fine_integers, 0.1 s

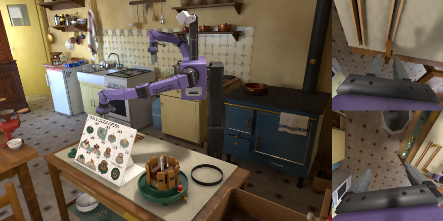R 371 -206 486, 0 0 -100, 0 100 0, 94. L 699 182 128, 22 -13 -97, 51 86 0, 34. Base. Camera -3 1705 794, 14 -93 -35, -99 -14 -4
37074,-20630,48633,-30,31404,16,9400,69927,18192,12778,7562,27894,-1003,3368,0,0,0

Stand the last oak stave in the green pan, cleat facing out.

37045,-20621,48643,-30,31402,18,9400,69942,18190,11261,7685,27865,-1019,3368,-2,-1,0
